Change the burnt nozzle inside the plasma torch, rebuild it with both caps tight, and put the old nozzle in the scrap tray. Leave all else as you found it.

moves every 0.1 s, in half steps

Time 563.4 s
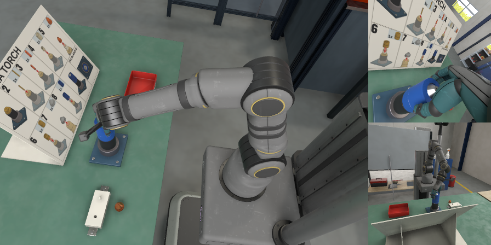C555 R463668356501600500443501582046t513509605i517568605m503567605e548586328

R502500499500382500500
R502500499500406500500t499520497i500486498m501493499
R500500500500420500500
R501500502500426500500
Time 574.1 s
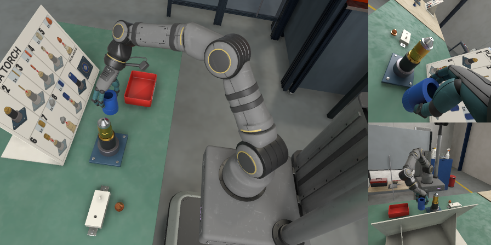C555 R462676385500600500435500424045t513509604i518568605m503567605e539604367

R517592529503538501500
R511566517501524502500
R506550508500514500500
R502540504
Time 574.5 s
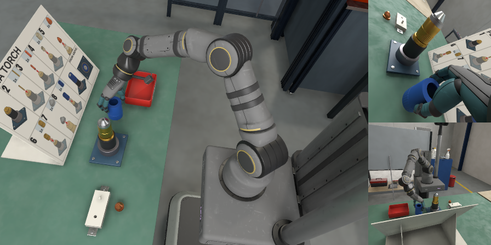C555 R464688388500600500425500434045t513509604i518568605m503567605e540605370

R501532502
R500520500
R500510500
hold
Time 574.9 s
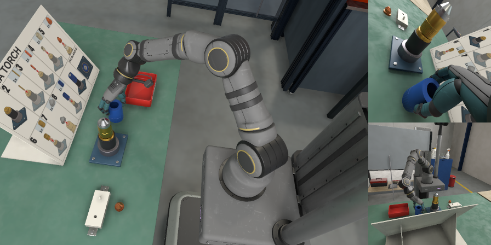C555 R464691388500600500425500434045t513509604i518568605m503567605e540607371

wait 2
R500500500500496500500t501510499i500494499m500496499
R500500500500492500500t501500500i500499500m500499500
R500500500500492500500t500499500i500501500m500501500
R500498500500492500500t500499500i500502500m500502500
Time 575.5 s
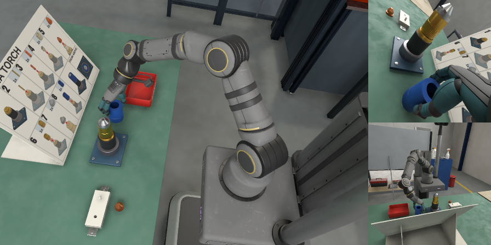C555 R464691388500600500427500432048t514507605i518569605m503568606e539607371

R500486500500494500500t499499500i500503500m500503500
R499470498500494500500t499498500i500503500m500503500
R496444497500492500500t499494500i500506500m500507500
R493422490500490500500t500501500i499500500m500499500
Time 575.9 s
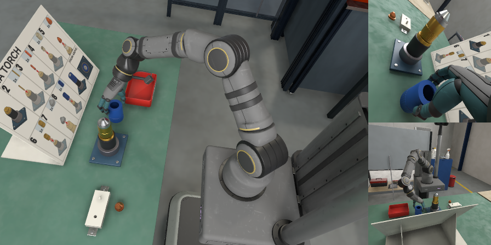C555 R464687388500600500429500429054t513505605i518573605m503572606e540606371

R484412477500490500500t500507500i499495500m500496500
R476414461500492500500t500502500i500498500m500498500
R468422442500492500500t500502500i500499500m500499500
R468428424i500499500
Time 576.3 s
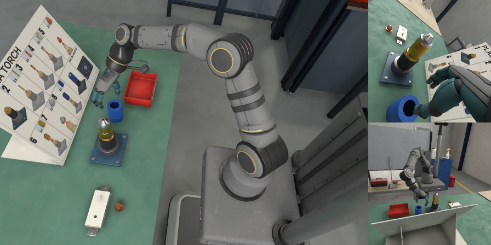C555 R461674382500600500433500426050t513508605i518571605m503570606e540602366

R478430404500494500500t500501500i500499500
R494430386500494500500
R513436390
R527442403500496500500
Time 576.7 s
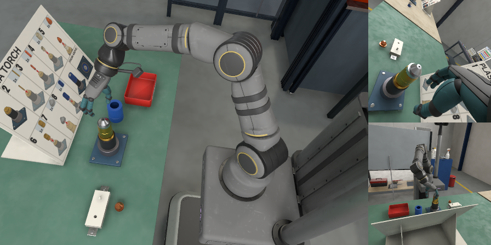C555 R459662366500600501435500424049t513508605i518570605m503570606e543595357

R529456429499496498500
R525468451
R516482474
hold
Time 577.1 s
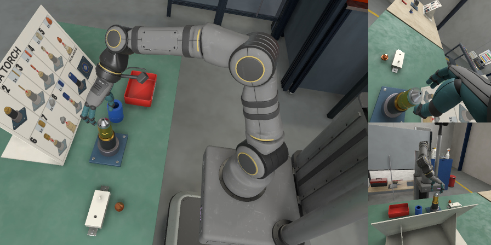C555 R463656356500600501437501423049t513508605i518570605m503570606e548589350

hold
hold
hold
R500510500
R500522500
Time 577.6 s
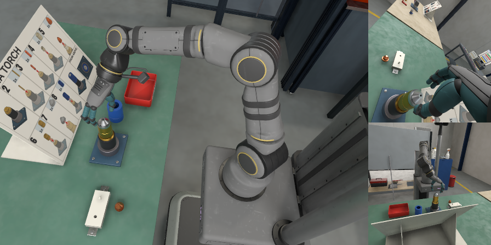C555 R464656355500600500437500423049t513508605i518570605m503570606e548589350

R500534500
R500538500t500502500i500498500m500497500
R500534500t500504500i500495500m500495500
R500528500t500504500m500495500
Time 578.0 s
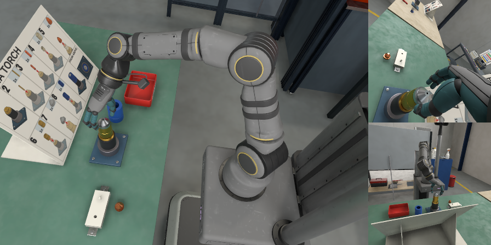C555 R464662355500600500437500423045t513510605i518568606m503568606e547590351

R500518500t500505500i500495500m500494500
Rt500504500i500495500m500494500
Rt500504500i500495500m500494500
Rt500504500i500494500m500494500
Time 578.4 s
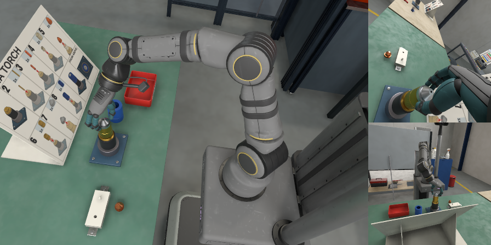C555 R464664355500600500437500423034t513515605i518562606m503561606e547590352

Rt500504500i500494500m500499500
Rt499500500i500496500
Rt500505499i500497499m500497499
Rt500509498i500495498m500495498
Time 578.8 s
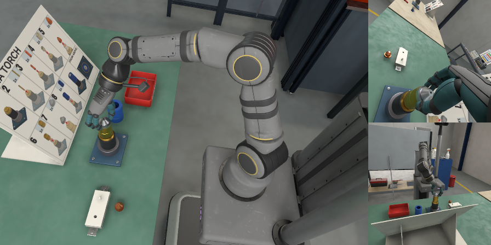C555 R464664355500600500437500423031t513515605i518559606m503560606e547590352

Rm500496499
hold
Rt501509499
hold
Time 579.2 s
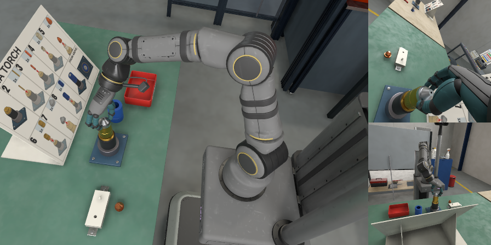C555 R464664355500600500437500423030t513517604i518559605m503559606e547590352

R498492501500502500500
R500480500500508500500
R499464498500514500500
R503450496500520500500
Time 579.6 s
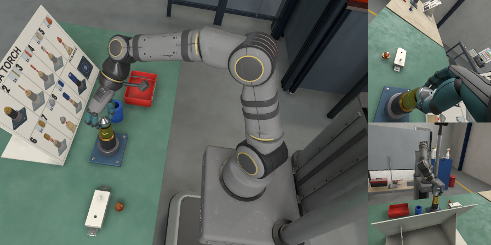C555 R464662355500600500434500425030t513517605i518559605m503559606e548590350

R508454485500520500500
R518474469500516500500t501509498i499494499m501496499
R515502450500512500500t501511498i499493499m501495499
R497528437t501512497i499492498m501495498
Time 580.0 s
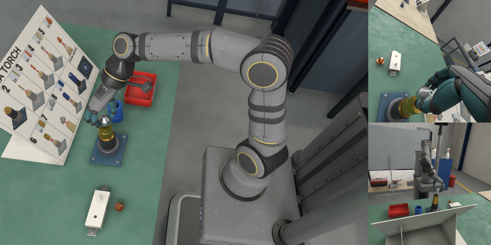C555 R465656352500600500428500431030t513517605i518559605m503559606e552586344

R472550422500506500500m500495498
R451566408498506501500
R437578399498508501500
R431586396500508500500
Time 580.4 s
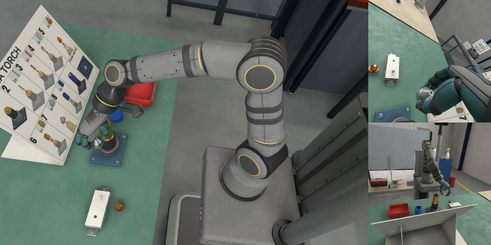C555 R460666337500600500425500434029t513517604i517558605m503558605e548588344

R425592401501508502500
R421598408501508502500
R422600418499508503500
R427598427499508503500
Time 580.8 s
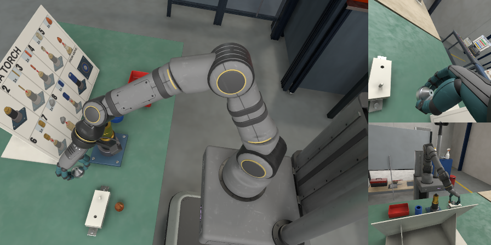C555 R448682322501600500422501438029t513517604i517558605m503558605e533595345

R439588441501508502500
R454574458
R468556473
R481544485
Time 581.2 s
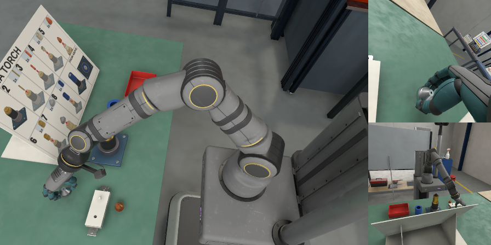C555 R439695313500600500420501441029t513517604i517558605m503558605e522604343

R489536492
R494532496
R497524499
hold
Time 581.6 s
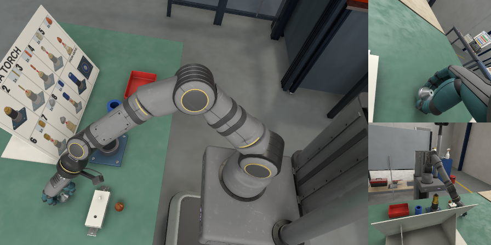C555 R438701312500600500420500441029t513517604i517558605m503558605e519607343

hold
Rt499512498i500493499
hold
hold
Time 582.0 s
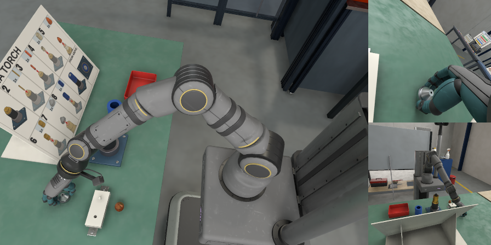C555 R438701312500600500420500441029t513517604i517558605m503558605e519608343

R500500500500498500500t500506499i500497499m500498499
R500500500500494500500t501500500i500500499m500499500
R500500500500492500500t501499500i500501500m500501500
R499496503t501500500m500499500
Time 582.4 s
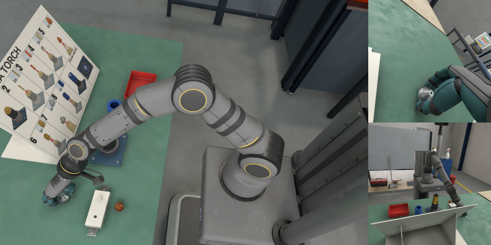C555 R438701312500600500421500439032t513515604i518559605m503559605e519608344

R499484503t501500500i500501500m500501500
R501466502500504500500t500499500i500501500m500502500
R501436506500512500500t500493500i500508500m500510500
R502408513500520500500t500491500i500511500m500512500
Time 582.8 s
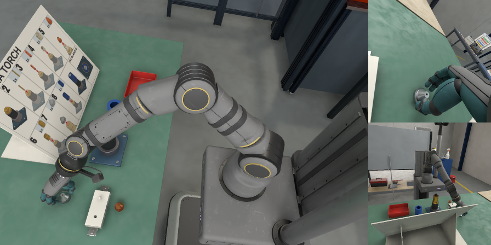C555 R438697312500600501420500440036t513513604i518562605m503562605e520606343

R504380529500526500500t500493500i500510500
R509362545500530500500t500497500
R510352560500532500500
R513352565500534500500
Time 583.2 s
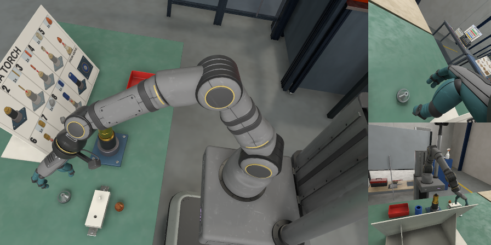C555 R439676319500600501412500453052t513507604i518571605m503572605e531595338

R519366576499534498500
R528386587499534498500
R547422606500534500500
R567456618500534500500
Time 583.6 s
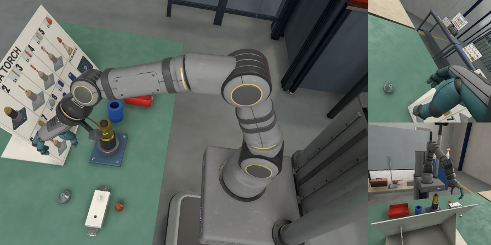C555 R443656332500600500404500471052t513507604i518571605m503572605e542588336

R585488618500532500500
R592506606500534500500
R581516580499546498500
R564516555499560498500
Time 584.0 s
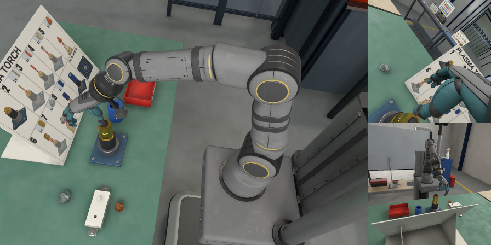C555 R456656350499600500400499491052t513507604i518571605m503572605e554584335

R539512532501574497500
R519506515501582497500
R507502505500588500500
R502500504500596500500
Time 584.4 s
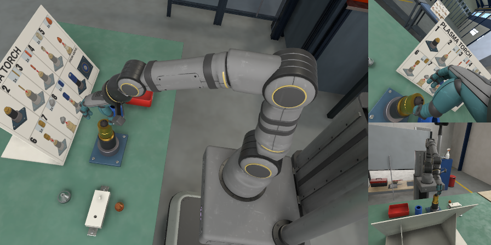C555 R462657354501600499404501528052t513507604i518571605m503572605e558583332

R500498504501604502500
R499498507504614503500
R499500507504622503500
R500498504503628501500
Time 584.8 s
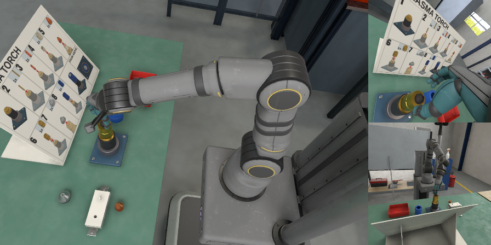C555 R462658354500600499442501582052t513507604i518571605m503572605e553584331

R502500504503630501500
R504500503502630499500
R505502502502630499500
R505504502501620497500
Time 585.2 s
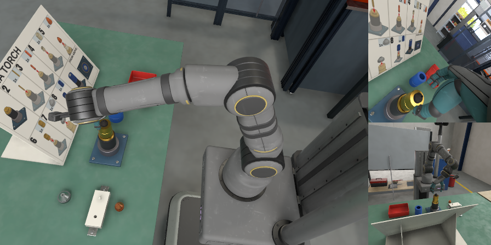C555 R463657355499600500512500599052t513507604i518571605m503572605e538590330

R504504500501608497500
R504502503499586498500
R503502501499562498500
R501500502500536500500
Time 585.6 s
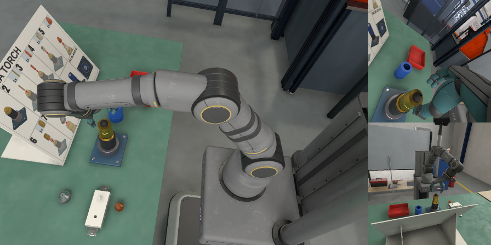C555 R463658355500600500561500579052t513507604i518571605m503572605e527597330

R501500502500518500500
hold
hold
hold
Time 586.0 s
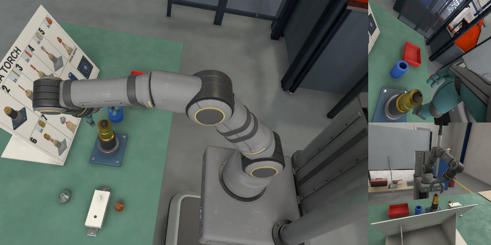C555 R463658355500600500567500574052t513507604i518571605m503572605e525599330

R500500500
hold
R500504500499506498500
R500508500499514498500
R499518503499530498500
R499528503500544500500
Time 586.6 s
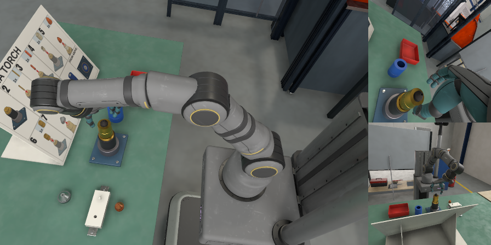C555 R463660355500600500574500567052t513507604i518571605m503572605e524600331

R501538502500560500500
R501544502500572500500
R501544502500574500500
R500538500500566500500t500503500i500498500m500498500
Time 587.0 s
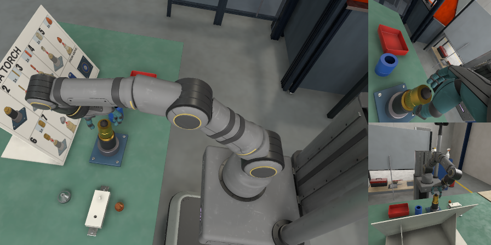C555 R463667355500600500594500534052t513507604i518571605m503572605e517608333

R500530500500552500500t500506500i500495500m500495500
R501520502500538500500i500495500
R500512500500524500500t500505500i500495500m500495500
Rt499504500i500495500m500495500
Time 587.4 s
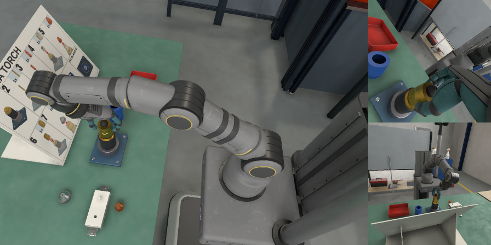C555 R463670355500600500599500513041t513513604i518566605m503566605e514613335

Rt499504500i500495500m500495500
Rt500504500i500495500m500495500
Rt500501500i500501500m500495500
Rt500499500i500501500m500495500
R501500502500494500500t500505499i500496499m500498499
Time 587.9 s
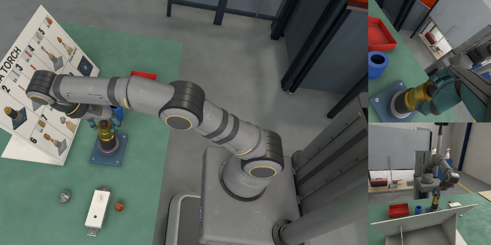C555 R464670355500600500599500512036t513514605i518564605m503561606e514613336

R501500502500486500500t502520495i500486497m501494497
R498500501500474500500t502527493i499482496m501492497
R500498500500466500500
R501498502500458500500t502528491i499482495m500491497
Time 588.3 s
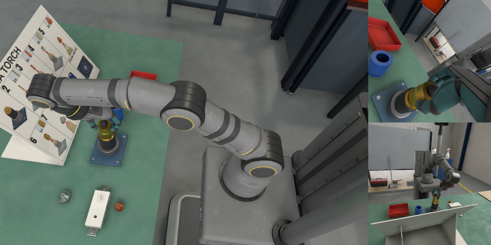C555 R463670355500600500598500521032t514517604i518562605m503560605e515611334

R501498502500454500500t501531489i500478494m500489497
R499498503500452500500t499535486i500476492m501489496e519472493
R499498503500450500500t498536485i500475492m502489496
R500498504500450500500t496535485m502489496
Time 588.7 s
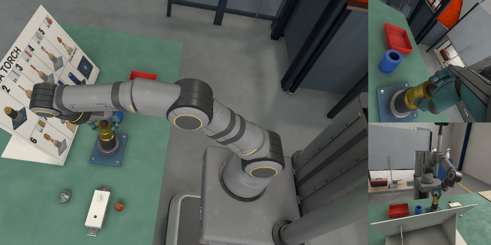C555 R464670355500600500588500547030t518518604i517562605m502559605e518607333

R500498504500448500500
R499498503500452500500
R499498503500456500500
R501500502500470500500
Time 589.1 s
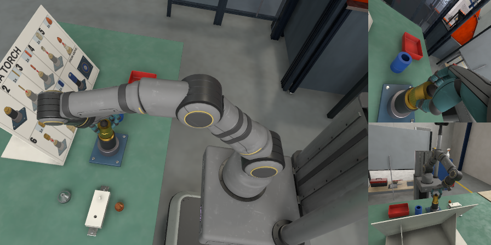C555 R463670355500600500572500569031t513517604i519562605m503560605e522602331

hold
hold
hold
hold
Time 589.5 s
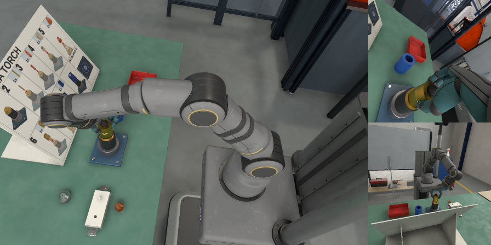C555 R463670355500600500567500574031t512517604i519561605m503561605e523601331

R501498502500478500500t501533488i498478493
R501498502500452500500t500528490i498481494m501490496
R501498502500414500500t500525492i498484495m501491497
R501498502500384500500t501523493i498485496m501492497
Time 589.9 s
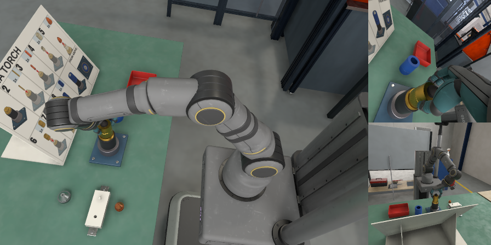C555 R463670356500600500550500587032t510517604i518561605m503561605e527597330

R502498499500362500500t502521495i499487497m501492498
R502498499500352500500t502520495i499488497m501493498
R502498499500350500500t502519495i499489497
R502498499499352498500t502519496i499489498m500494498
